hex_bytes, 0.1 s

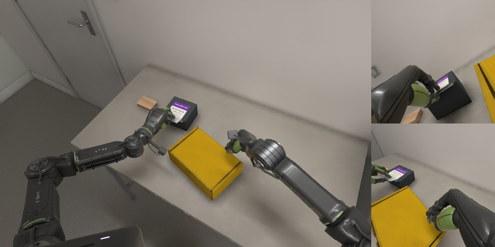R 88 730 421, -50 86 8, 30 9 95, 0, tips 15 41 124, 23 50 126, 6 50 125, -9 41 60, -21 40 54. L -135 786 615, 33 74 59, -36 67 -65, 2, tips 15 -38 125, 24 -55 127, 6 -56 126, -10 -40 66, -22 -39 59. Base. Camera 874, -7 80 60, 100 9 0

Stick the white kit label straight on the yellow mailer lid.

800800800800800800FFF8008008008008008008008008008008008008008008007FE7D67EF800800800FFF80C7B57DF7F582E7ED7FB8277EB8008017EC8087F47EE800800800
